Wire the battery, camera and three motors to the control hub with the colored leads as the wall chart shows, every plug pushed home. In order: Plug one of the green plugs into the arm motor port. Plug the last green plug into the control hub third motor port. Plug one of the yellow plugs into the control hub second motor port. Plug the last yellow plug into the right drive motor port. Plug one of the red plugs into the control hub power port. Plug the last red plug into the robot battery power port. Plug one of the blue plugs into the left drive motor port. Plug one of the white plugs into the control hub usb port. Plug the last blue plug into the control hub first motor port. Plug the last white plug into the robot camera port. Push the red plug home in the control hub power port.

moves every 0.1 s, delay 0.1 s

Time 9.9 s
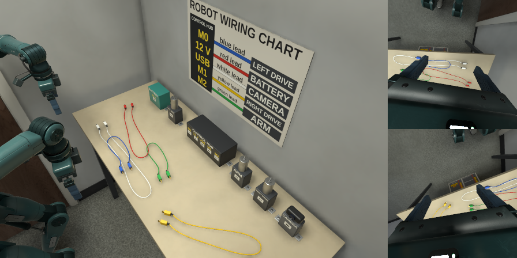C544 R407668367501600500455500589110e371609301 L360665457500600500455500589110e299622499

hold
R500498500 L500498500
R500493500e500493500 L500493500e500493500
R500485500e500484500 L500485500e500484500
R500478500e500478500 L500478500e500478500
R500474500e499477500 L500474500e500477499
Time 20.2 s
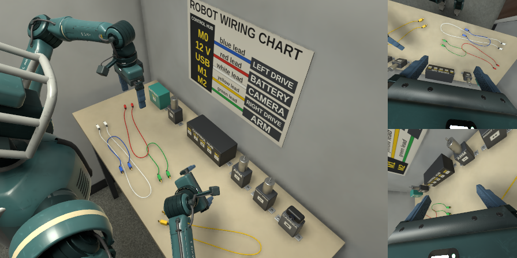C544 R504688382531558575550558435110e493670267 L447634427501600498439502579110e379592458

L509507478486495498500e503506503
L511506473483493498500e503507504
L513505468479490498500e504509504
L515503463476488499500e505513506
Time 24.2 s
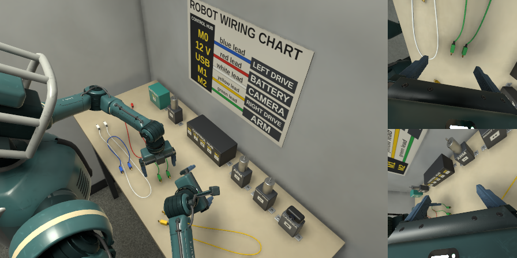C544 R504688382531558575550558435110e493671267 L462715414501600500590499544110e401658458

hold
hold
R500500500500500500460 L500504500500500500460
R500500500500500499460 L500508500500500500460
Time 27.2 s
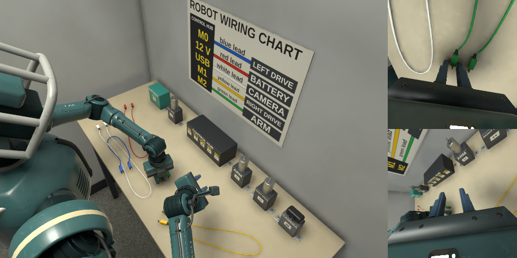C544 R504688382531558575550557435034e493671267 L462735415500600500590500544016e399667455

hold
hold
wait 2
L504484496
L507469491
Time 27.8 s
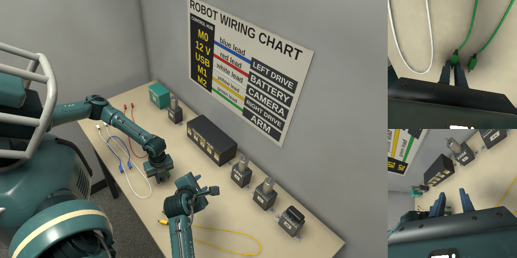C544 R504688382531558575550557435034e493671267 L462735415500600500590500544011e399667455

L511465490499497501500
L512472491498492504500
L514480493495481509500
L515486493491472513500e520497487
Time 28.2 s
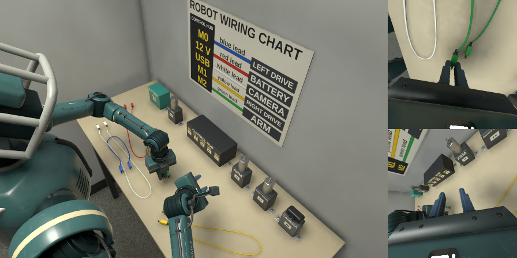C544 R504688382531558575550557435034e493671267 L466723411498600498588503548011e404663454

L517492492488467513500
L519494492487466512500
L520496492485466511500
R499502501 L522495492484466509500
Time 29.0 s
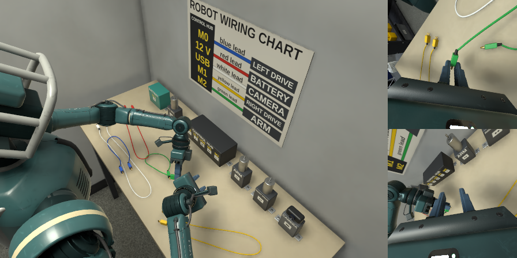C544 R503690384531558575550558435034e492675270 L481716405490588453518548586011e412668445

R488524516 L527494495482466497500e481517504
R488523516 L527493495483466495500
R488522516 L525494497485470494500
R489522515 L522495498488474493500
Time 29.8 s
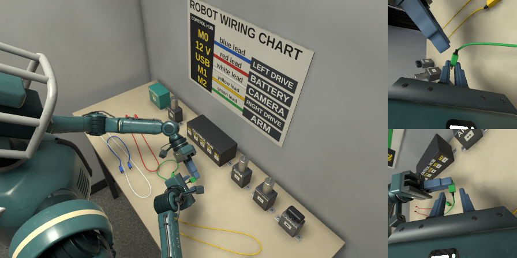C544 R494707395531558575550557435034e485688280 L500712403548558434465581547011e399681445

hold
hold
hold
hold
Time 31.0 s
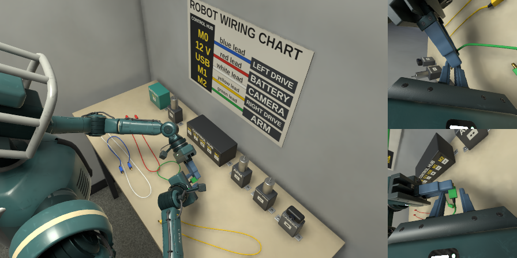C544 R497713402533556576550558436034e484691285 L501712402550557435465582545011e398681444

hold
R500500500501500500466
R500500500
hold
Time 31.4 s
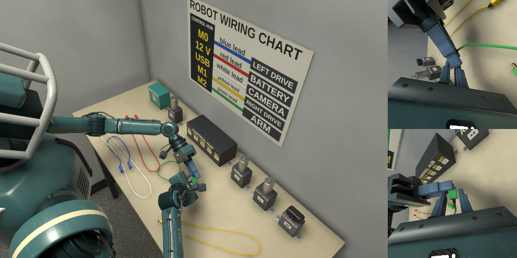C544 R497713402533555577550559437024e484691285 L501712402550557435465582545011e398681444

L500500500
R499499500500500500500
hold
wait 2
L500501500500500500515
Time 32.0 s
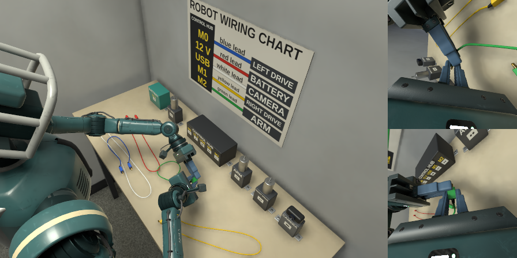C544 R497713402533555577550559436017e483691285 L501712402550557435465582545011e398681444

hold
hold
hold
L497495505
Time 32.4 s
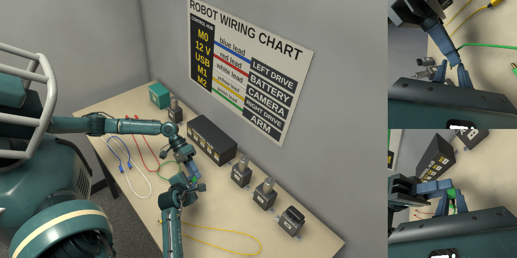C544 R497712402533555577550559437017e483691285 L501712402550557435465582545026e398681444

L490488514
R506500492498500499500 L484486523504499503508
R514500478494500498500 L480489527512500509500
R522500466492500497500 L479494528519500515500
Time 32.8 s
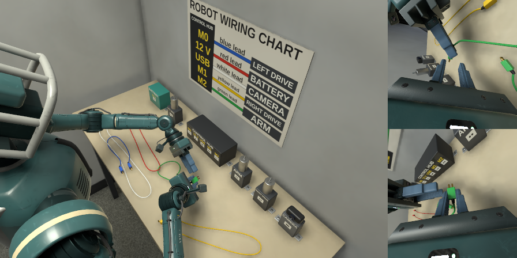C544 R499712400533556576551557435017e484691285 L496708409548561437463579548034e395679448

R525500462491500497500 L478498529525500519500e510464519
R524500463491500496500 L477501531528500521500
R524499463491500496500 L477500534530501522500
R524499463492499496500 L478500531528500521500
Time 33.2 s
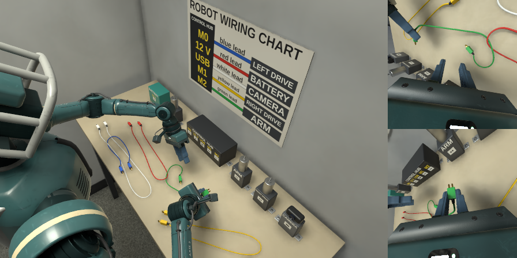C544 R509712385537563568554546429017e489680274 L486707421527589465445545571034e397666456

R525499462492499496500 L480498527525500519500
R524499463492500495500 L484499521519500515500
R524499463492500495500 L489499515513500510500
R524499463492500495500 L494499509508500506500
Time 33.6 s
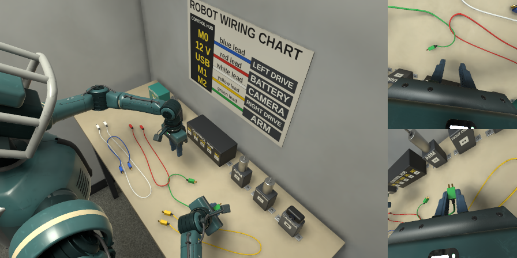C544 R518712371540568562556535425017e492668262 L479707431505600493439509579034e404657456

R525499463492500495500
R525499463492500494500 L499500500
R524499463492500494500
R524498462493500494500
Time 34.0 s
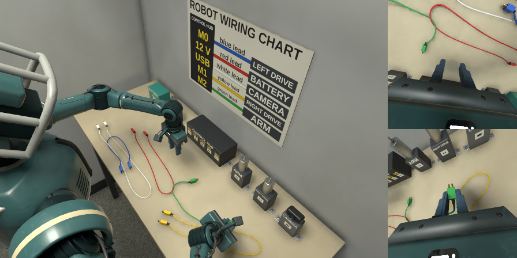C544 R529711354546571553559520422017e491656254 L478707433500600500439500579034e406655456

R524498463493500494500
R524499466493500493500
R520499473493499493500
R515500485494500494500
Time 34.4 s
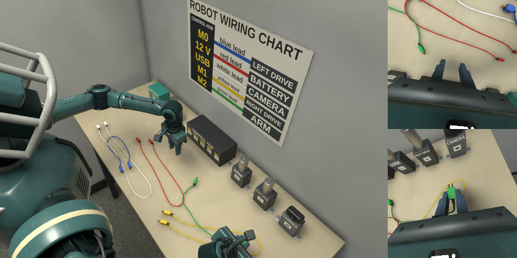C544 R539711340553571546560507421017e489646248 L477707433500600500439500579034e406655456

R508501501496500496500
R501502520498500498500
R494503537
R489503548
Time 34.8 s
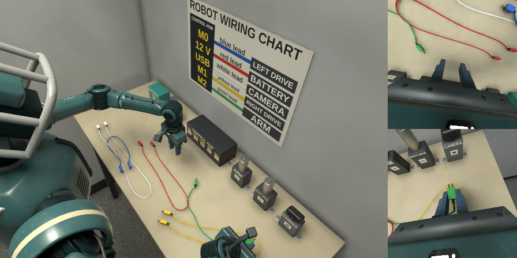C544 R542711343556571543561500421017e490648249 L477707433500600500439500579034e406655456

R486504553e510547538
R485504555e508546543
R485504555
R486503555
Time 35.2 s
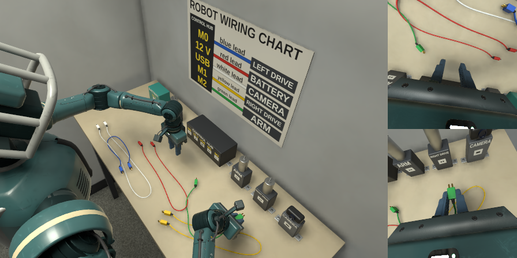C544 R537713362556571543561500420017e494667264 L477707433500600500439500579034e406655456

R485504556
R486504554
R486505554
R489506549
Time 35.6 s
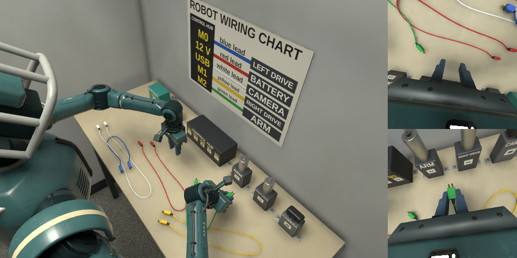C544 R530715387556571542560500420017e496679286 L477707433500600500439500579034e406655456

R493508543
R500512532
R507516523
R513519515
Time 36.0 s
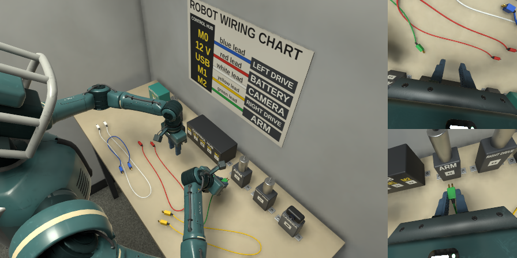C544 R528719404556571542560500420017e494683304 L477707433500600500439500579034e406655456

R517521509
R515517504
R508509501
hold
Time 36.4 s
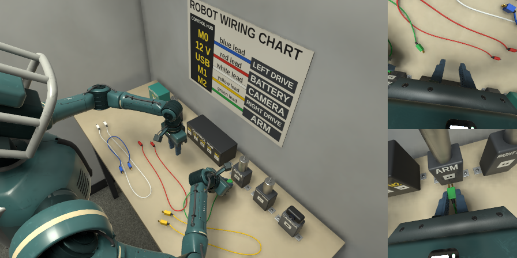C544 R534726407556571543560500420017e493684309 L478707433500600500439500579034e406655456

R500500500500500499500
hold
hold
hold
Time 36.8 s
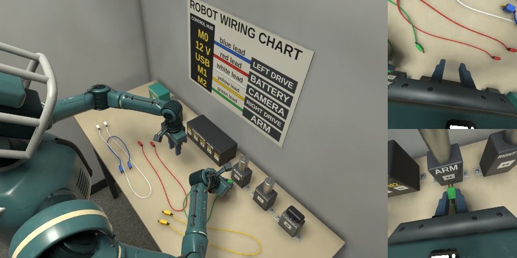C544 R534726407557570543561499420017e493684309 L477707433500600500439500579034e406655456

R502500501
R505500503
R506499505
R506499505
R505500504
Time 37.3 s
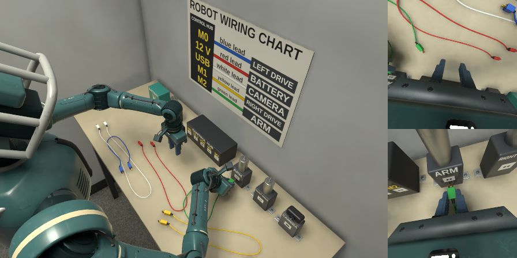C544 R535727408557571542560499420017e493684311 L477707433500600500439500579034e406655456

R505500503
R505500503
R505500504
R505500504
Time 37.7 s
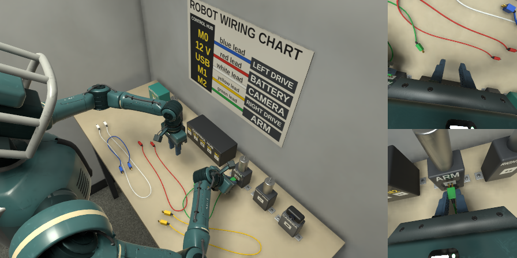C544 R538726410557570543560499420017e494683312 L477707433500600500439500579034e406655456

R506500504
R507500505
R508500505
R509500506
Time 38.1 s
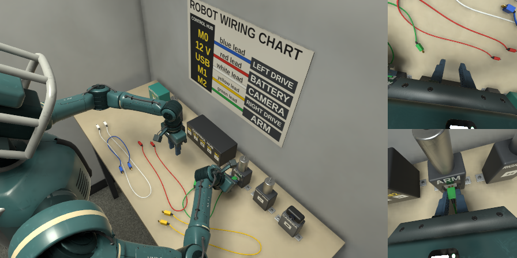C544 R539726411556571542560499420017e494683314 L477707433500600500439500579034e406655456

R510500506501499499500
R506500504
R504500501
R502500500
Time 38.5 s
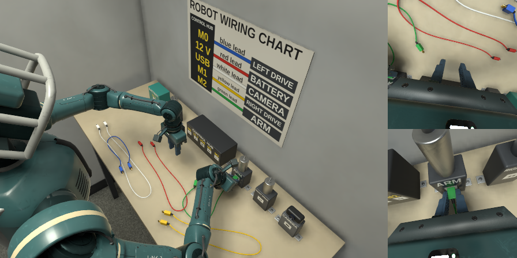C544 R540726412556571543561500421017e494682315 L477706433500600500439500579034e406655456

R500500499
hold
R499499499
hold
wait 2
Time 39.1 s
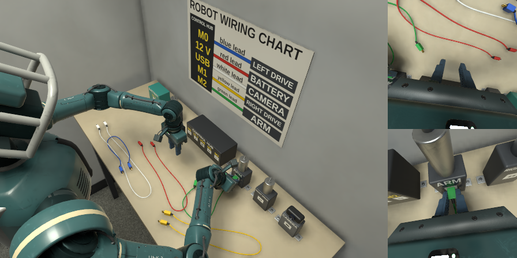C544 R540726412556570543561500421017e494682314 L478707433500600500439500579034e406655456

R500499499500500500517
hold
hold
hold
R499501500
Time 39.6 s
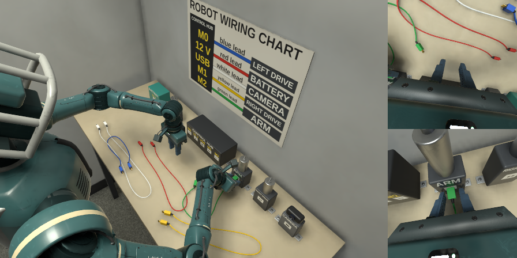C544 R540726412556570543561500421034e494682314 L477707433500600500439500579034e406655456

hold
R496494497
R489483492
R484476487
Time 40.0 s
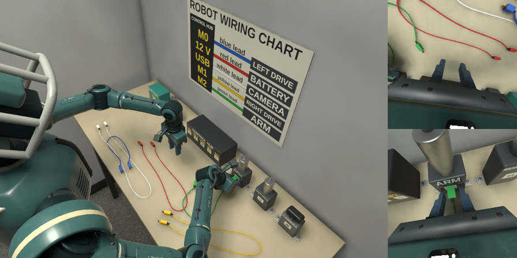C544 R539726411556570543561500421034e494682313 L477707433500600500439500579034e406655456

R482475484
R481476481501500502500e501500479 L507504494500492500500
R480480476503501505500 L519511484500477500500
R478485470508501509500 L528517476500466500500e527508476
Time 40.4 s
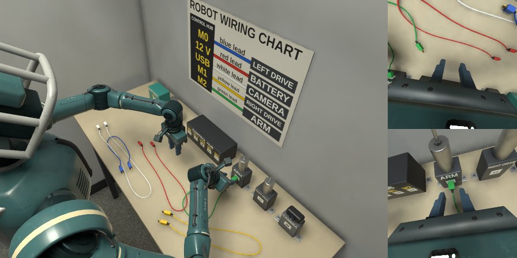C544 R532715405556570544561501421034e496682305 L478707432500600500436500577034e407656455

R476489464513501514500 L531519474500462500500
R475492461517501516500 L529520476501466500500
R475493458520501516500 L526521477501474499500
R476494458520501514500 L522522480501483499500
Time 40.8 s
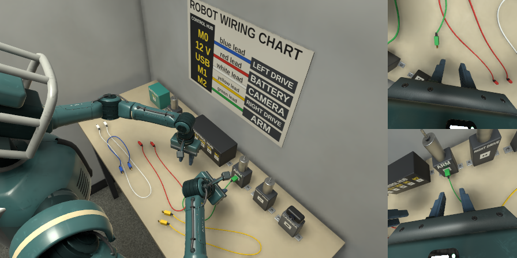C544 R524710393546571553559520422034e494681286 L489714424499600500409500542034e419659444

R479494463518500511500 L518520485
R483495472515500508500 L513517489
R489497481511500506500 L509512493
R494498489506500504500 L505507496
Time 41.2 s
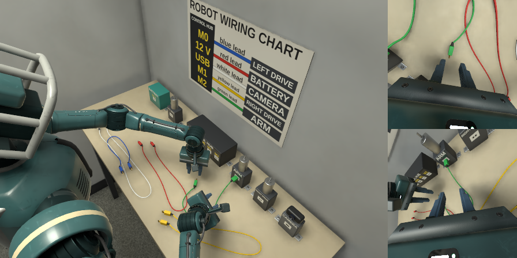C544 R514708377534562570552550431034e488673261 L498722416500600500403499522034e426662433

R497499495
hold
hold
hold
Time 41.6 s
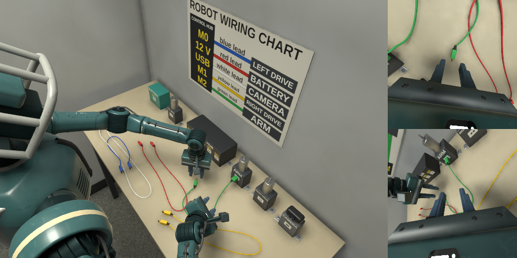C544 R512707372532558575550557435034e486670256 L500725415500600500403500523034e427663431

hold
L500508501
L500515501500501500500
L499518500
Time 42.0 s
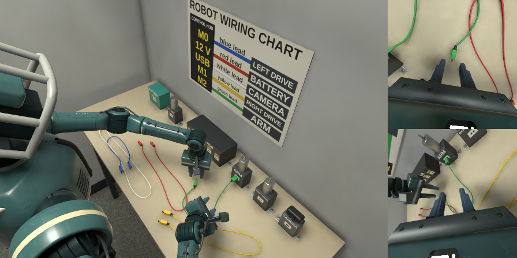C544 R512707372532558575550557435034e486670256 L500727415500600500403500523034e427663431

L500516499
L500515500
L500513500
L499509500
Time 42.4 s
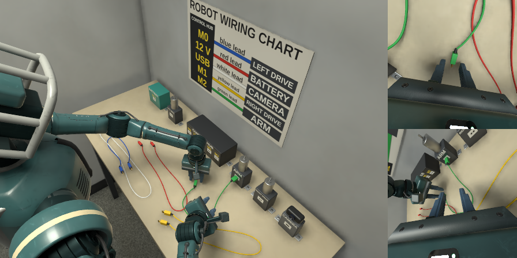C544 R512707372532558575550557435034e486670256 L500733415500600500403500524034e427666429

L500503500
hold
L500499500500500500466
hold
L500500500
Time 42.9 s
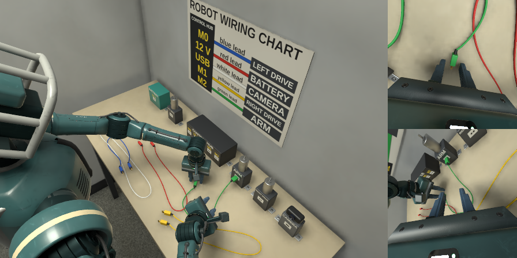C544 R512707372532558575550557435034e486670256 L500735415500600500403500524034e427667428

hold
hold
hold
hold
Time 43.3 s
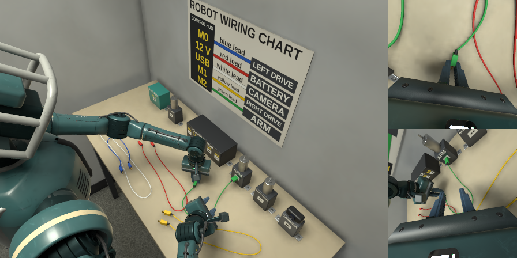C544 R512707372532558575550557435034e486670256 L499735415500600500403500524011e427667428

hold
R492500512 L497484504
R482500524 L494469508e493487522
R476499531 L492465511499502497500
R478499530 L492472509497505494500
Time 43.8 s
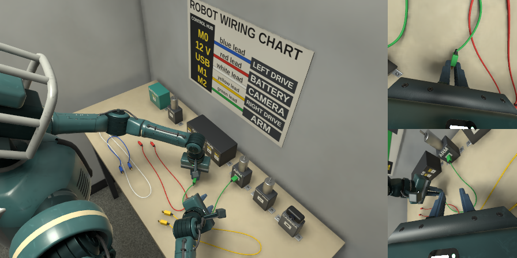C544 R508707377531558575550557435034e486675261 L498729416501600501403500524011e425664432

R478500530e492531532 L494479505493512485500
R478500530 L496484502490518476500
R477500530 L495489499487521472500
R478500530500500499500 L494490497484522473500
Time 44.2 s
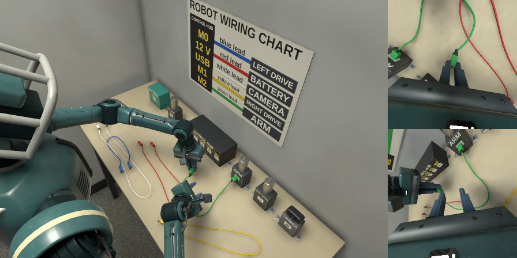C544 R499707389531558575550557435034e483687274 L496719419520597491410522538011e413665446

R478500530 L493491496481522474500
R478500529 L492491496480522476500
R480499526 L492491497481519479500
R483500522 L493492497483517483500
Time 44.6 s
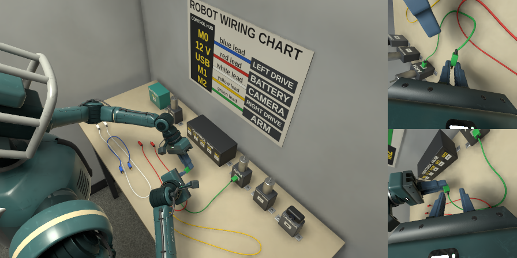C544 R490707402532558575550557435034e479695288 L493715417546578458440562551011e393673454

R488500516 L495494498487512488500
R492500510 L496496498491508492500
R496500505 L498498498496504496500
hold
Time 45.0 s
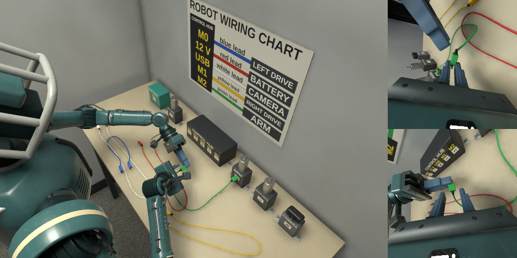C544 R484707409532558575550557435034e477698296 L490712417550559436463581546011e387678452

hold
L500500500
hold
hold
R502505505501500500500
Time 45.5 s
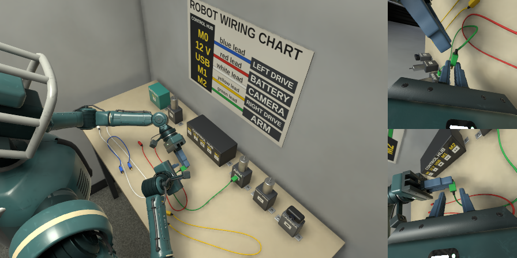C544 R484707409532558575550557435034e477698297 L490712416550557435465582545011e387679452

R504509510502500500500e493504504
R505511512e493504506
R504509511501501499500e496503507
R504508510e499501508
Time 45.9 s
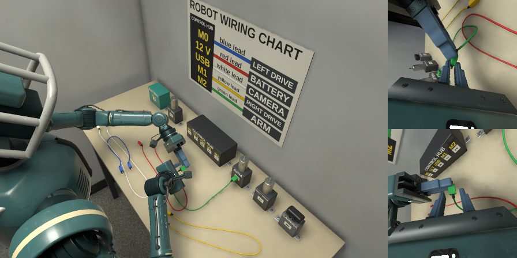C544 R485710413532557576550558436034e475699298 L490712416550558435465582545011e387678452

R504507509e500501507
R503504506e500500504
Re500500502
hold
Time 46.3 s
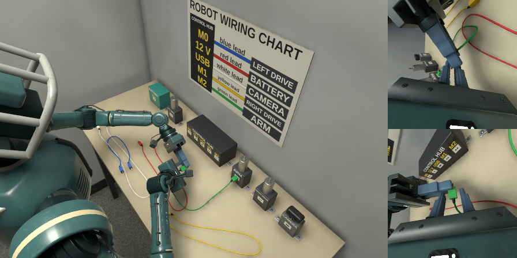C544 R487713416533556576550558436034e475699301 L490712416550558435465582545011e387679452

R500500499500500500466
hold
R500500500
hold
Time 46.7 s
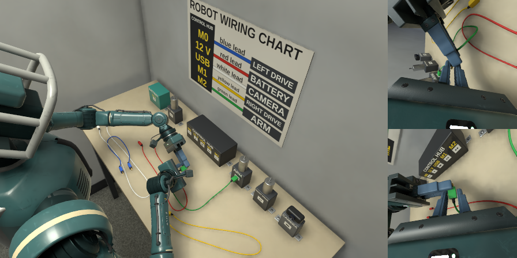C544 R487713416533556576550558436024e475699301 L490712416550558435465582545011e387679452

hold
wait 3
L500500500500500500515
hold
hold
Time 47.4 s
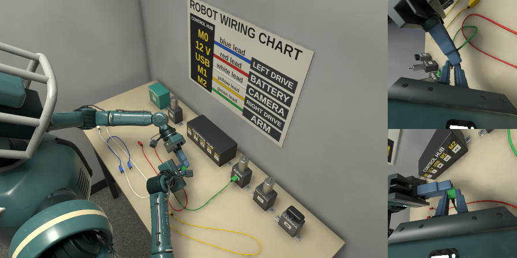C544 R487713416533556576550558435017e475699301 L490712416550558435465582545014e387679452

hold
L496496505
L490489514
L484486523504500503508
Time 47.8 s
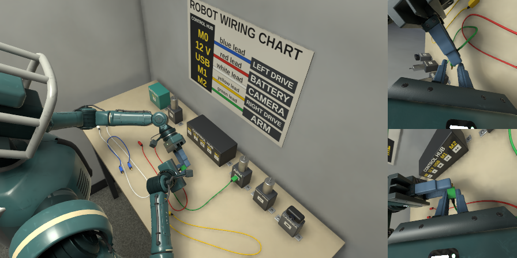C544 R486713416533556576550558436017e475699301 L490712417550558435465582545026e387678452

L481489527511500508500e491476519
R508502505493500497500 L479494528519501515500
R523506513482499492500 L478499530525501519500
R534506519474499486500 L477501531528500521500
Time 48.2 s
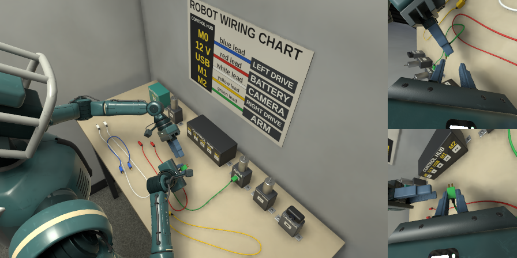C544 R487713416533557575550557435017e475699303 L483707426545568442459574554034e383670459

R537507520472499482500 L476501532529500522500
R534507518475499481500 L477499531528500521500
R531508517481499483500 L480498528525500518500
R527511515488500488500 L485498522519500514500
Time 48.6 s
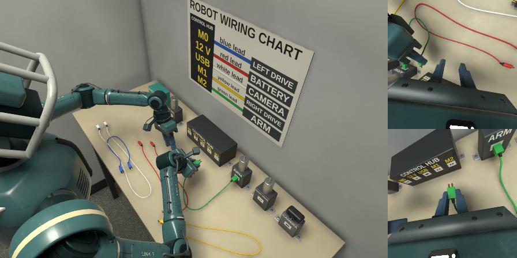C544 R502716425549571550560515421017e483690323 L472707440517596479441527576034e389658463

R522515514 L489499515513500511500
R518518513 L494500508508500507500
R515520511 L497500503
R511516508
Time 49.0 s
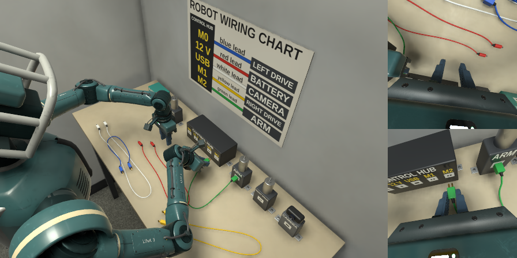C544 R511721430557571542560499420017e483686332 L467707447501600498439502579034e393654463

R505508504
hold
hold
hold
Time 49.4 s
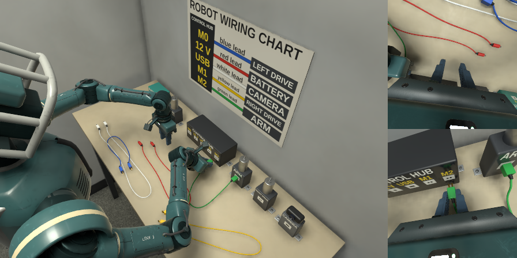C544 R514726433556571543561500420017e482685334 L467707447500600500439500579034e393654463

hold
R502501502500500499500
R504501503
R505501505500500499500
R505501504500500499500
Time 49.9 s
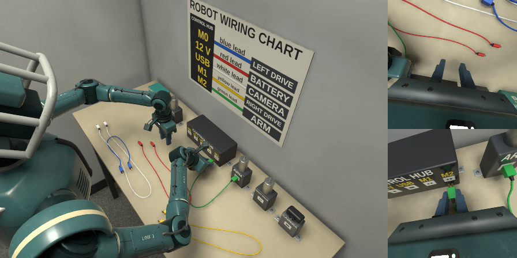C544 R515726434557570543561499420017e482685335 L467707447500600500439500579034e393654463

R505501504
R505500503
R505499504
R505499504
